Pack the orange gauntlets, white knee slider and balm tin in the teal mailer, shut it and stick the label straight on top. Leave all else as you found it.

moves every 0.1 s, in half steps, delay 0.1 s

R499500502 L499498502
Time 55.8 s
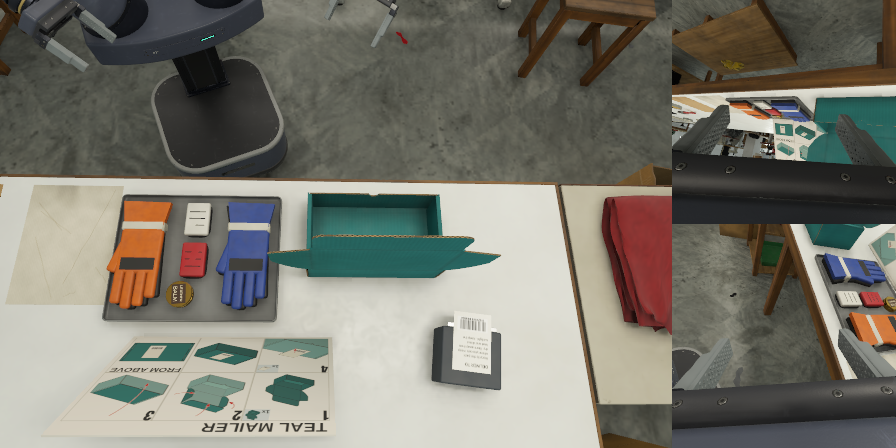C572 R384691407573559464483464408110e329604485 L517693425455566440585511448110e491608496

R497494501e500494500 L499494502
R497480501e500480500 L499480502e500480500
R498466499e500466500 L498466499e500466500
R500460500e499460497 L498460499e500460500
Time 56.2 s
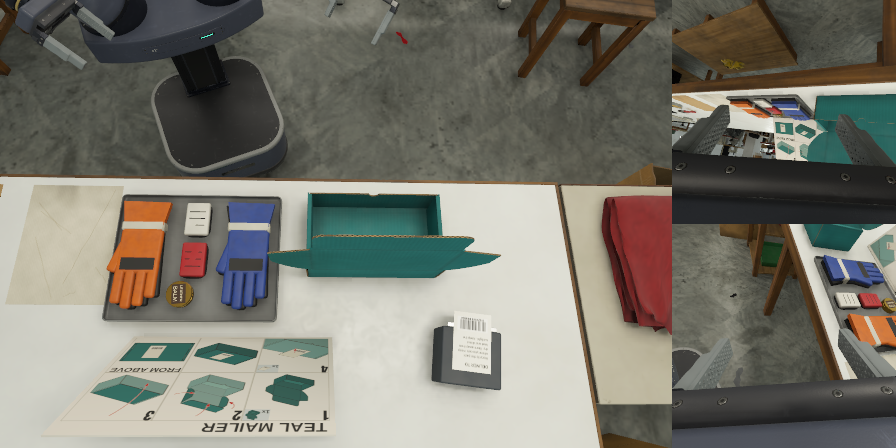C572 R384686407573559464484464408110e329601486 L517688425455566440585511448110e491604496

R499468502e499466497 L497466501e501466498
R499482502e499480497 L499482502e500482500
hold
hold
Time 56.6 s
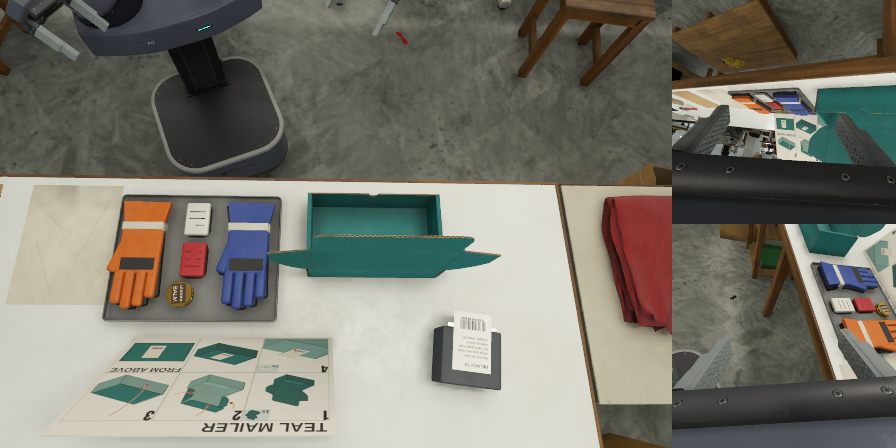C572 R384682407573559464483464408110e328596485 L517684425455566440585511448110e491600496

R497500501
hold
hold
B503502498
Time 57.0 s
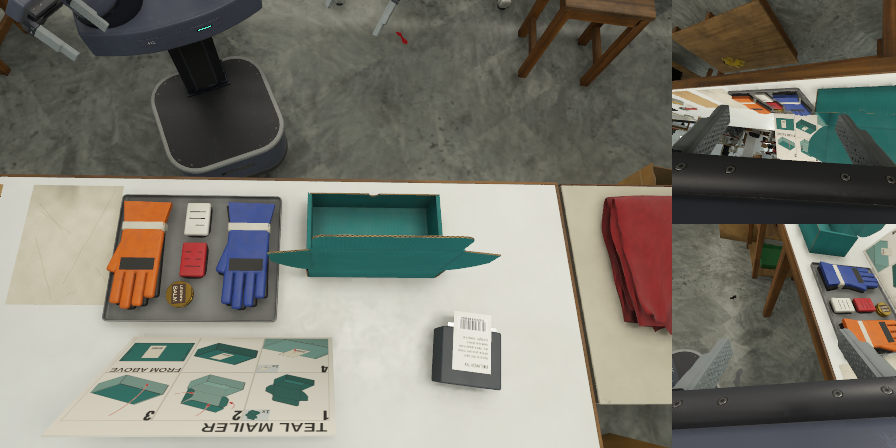C572 R384682407573559464483464408110e329596485 L517684425455566440585511448110e491600496

B509507493
B518513486
B526519480
B534524475
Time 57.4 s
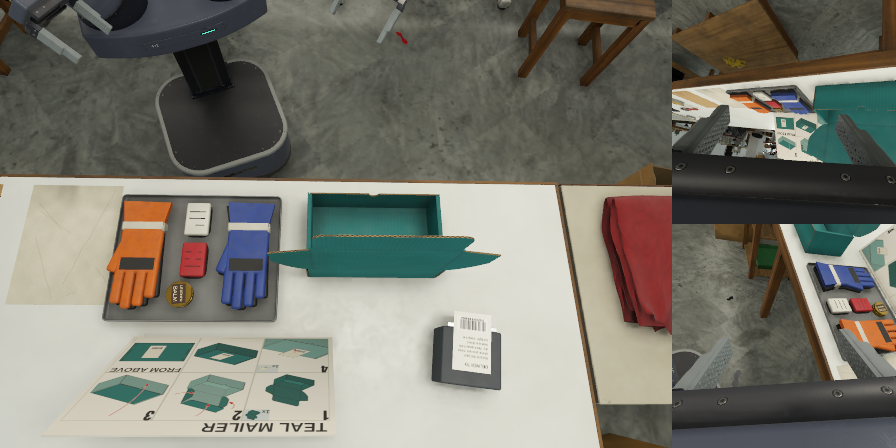C572 R387682404572559462481464409110e333596484 L520684418453566441583511446110e495600491

B541528470
B546532466
B551535462
B554537460
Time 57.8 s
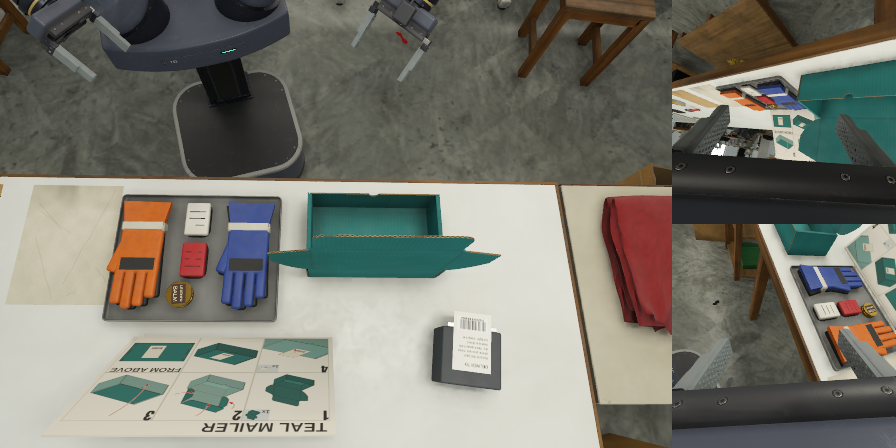C572 R397682392568559455472464411110e349596478 L531684394447566446578511438110e512600470

B555538459
B555538458
B553536460
B551535462
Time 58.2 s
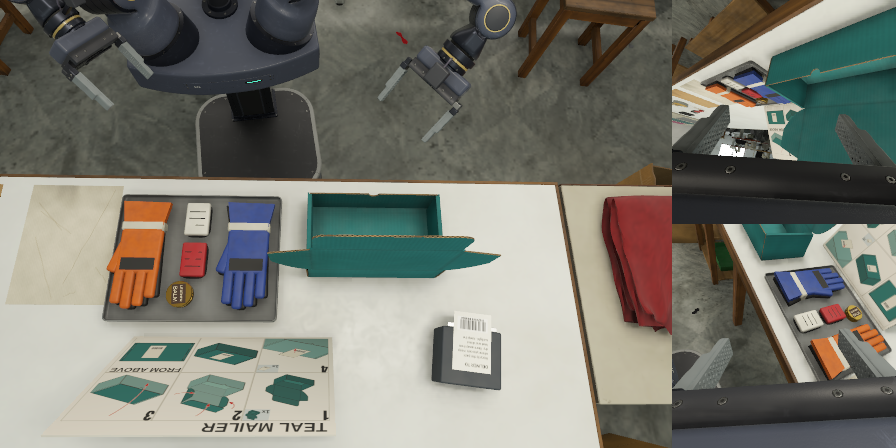C572 R410682374561559446460464416110e377596464 L543684356440566454568511428110e536600431

B547533466
B543529469
B535524474
B527520479
